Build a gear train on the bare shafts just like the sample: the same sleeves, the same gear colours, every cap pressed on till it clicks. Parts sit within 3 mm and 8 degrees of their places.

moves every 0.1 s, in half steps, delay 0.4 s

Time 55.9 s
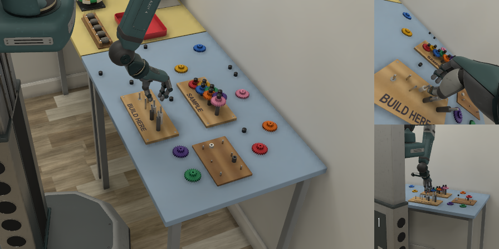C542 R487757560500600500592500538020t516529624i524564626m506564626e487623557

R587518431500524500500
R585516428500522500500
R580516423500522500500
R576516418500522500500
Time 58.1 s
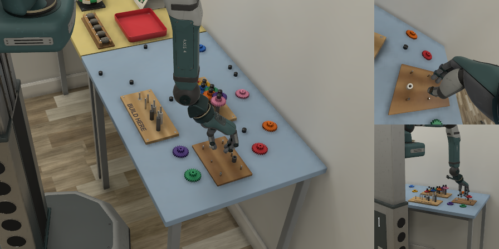C542 R537765512500600500599500488020t515529625i524564626m506564626e494626513

R533502489500502500500
R517504493
R505506498
hold
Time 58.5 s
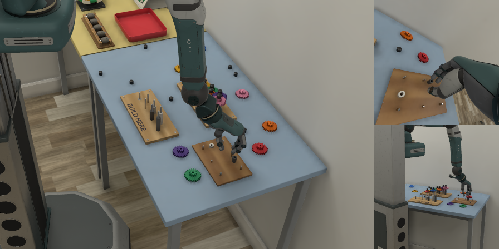C542 R544764509500600500599500487020t515529625i524564626m506564626e494626512

hold
R500500500
hold
hold
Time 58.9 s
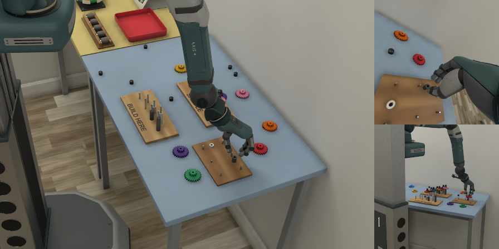C542 R548765508500600500599500486020t515529625i524564626m506564626e494628512

R500510500
R500522500
R500530500
R500532500
R502526501
R500516500
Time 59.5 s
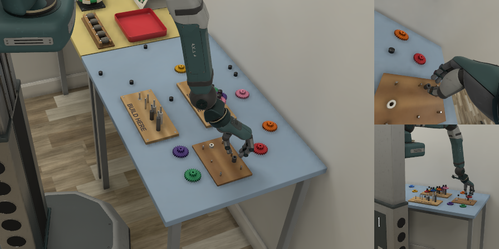C542 R548766508500600500599500486020t515529625i524564626m506564626e494629512

R500508500
hold
hold
hold
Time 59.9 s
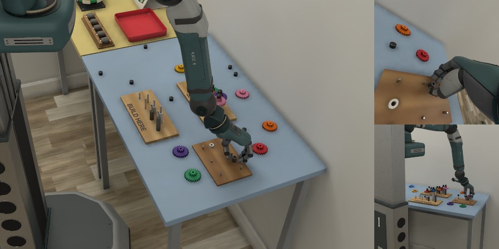C542 R549772508500600500599500486020t515529625i524564626m506564626e494635512

R499498502t500506500i500494500m501494500
hold
R500498500i500494500m500494500
Rt500505500i500494500m500494500
Rt500505500i500494500m500494500
Rt500500499i500499499m500493499
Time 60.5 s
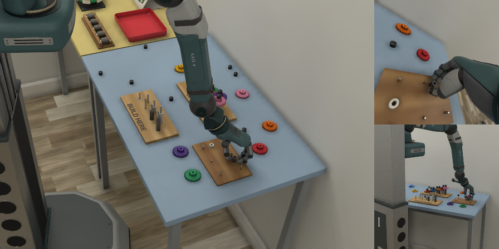C542 R549773508500600500599500486019t515530625i524564626m506563626e494636512

Rt501505498i499497498m500498498
Rt501508497
hold
Rm499498499
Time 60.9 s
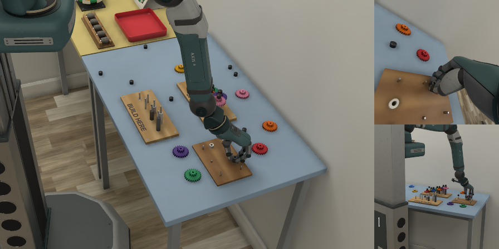C542 R549772508500600500599500486007t515535625i524557626m507556626e494636512

Rt501506499
hold
Rm500497499
hold
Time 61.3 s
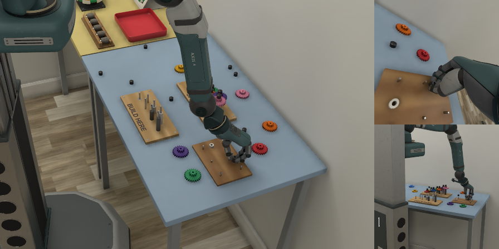C542 R549773508500600500599500486007t515535624i524557625m507556625e494636512

hold
hold
hold
hold
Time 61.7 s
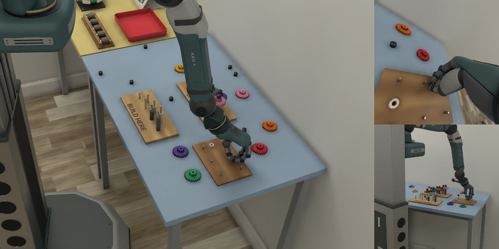C542 R549773508500600500599500486006t515536625i524557625m506556625e494636512

R499490502
R497480505
R491466516500496500500
R484458530500494500500
R471458550500490500500
R458464568500486500500
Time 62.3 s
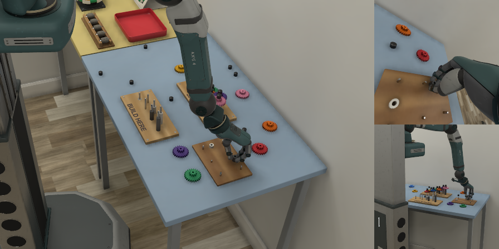C542 R548771508500600500599500486006t515536625i524557625m506556626e494635512

R446474582500482500500
R439482588500482500500
R434486589502480501500
R428488586502480501500
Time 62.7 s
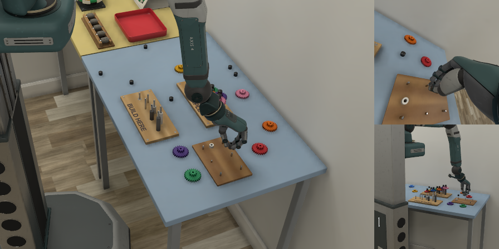C542 R544763516500600500600500492006t515536625i524557625m506556626e494626515

R424488582502480501500
R419488579502480501500
R417486573500478500500
R415488570499478502500
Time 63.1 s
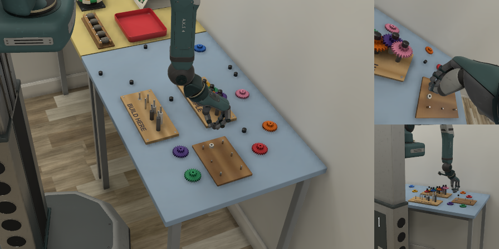C542 R531759533501600500600499505006t515536625i524557625m506556626e494619526

R410488565501478503500
R404488560502478501500
R401488553500478500500
R402492547500478500500
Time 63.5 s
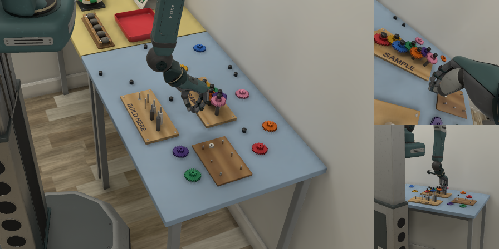C542 R514756548501600500598499521006t515536625i524557625m506556626e492616538

R405502537502478501500
R414512529502480501500
R435520519502486501500
R455524512502490501500
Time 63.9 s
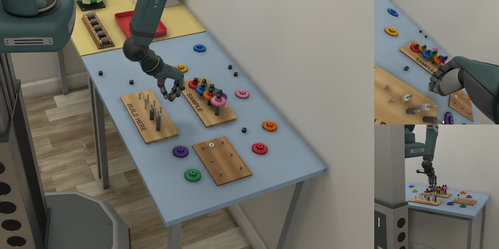C542 R495754559501600500593500536006t515536625i524557625m506556626e488615551

R476520507
R491512504
hold
R500502500
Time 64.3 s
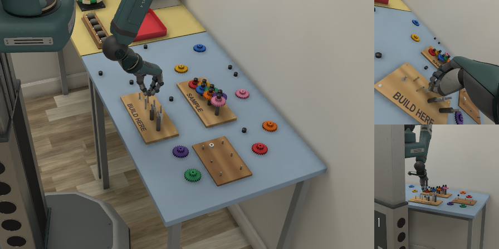C542 R479756564501600500588499547006t515536625i524557625m506556626e485621562

hold
hold
hold
R500502500
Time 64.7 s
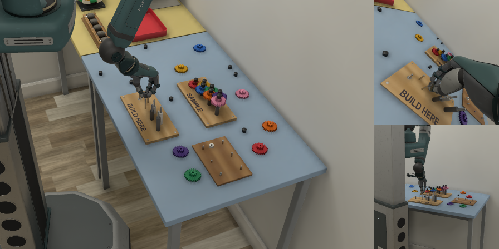C542 R477759565500600500588500548006t515536625i524557625m506556626e484625564

R500504500
R498508499
R500512500
R500526500
R500540500
R500548500
R500546500
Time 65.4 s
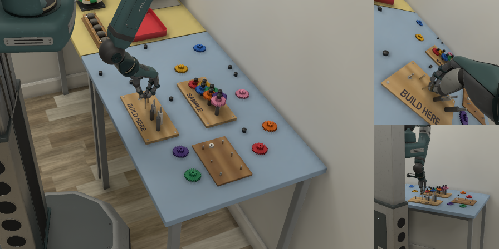C542 R477760565500600500588500548006t515536625i524557625m506556626e484626564

R500534500
R500518500
hold
hold
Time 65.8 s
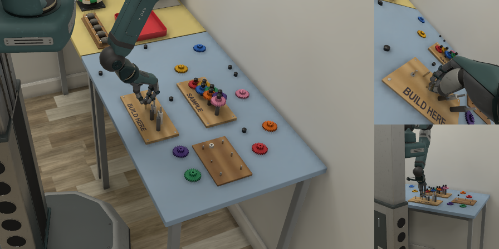C542 R477767565500600500588500548006t515536625i524557625m506556626e484633564

hold
Rt501504499i499498499m500498499
R500498500t500501500i500499500m500499500
R500500500t500499500i500501500m500501500
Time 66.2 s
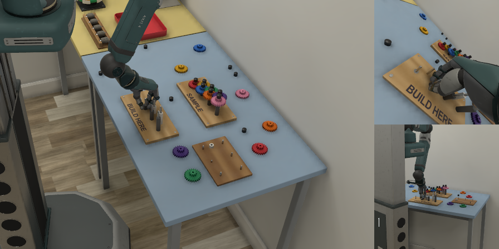C542 R477772565500600500588500548006t515535625i524557625m506556626e484638564

R500500500t500497500i500503500m500504500
R500492500t500495500i500505500m500506500
R500480500t500493500i500508500m500509500
R501460498t500496500i500505500m500506500
R505442498i500502500
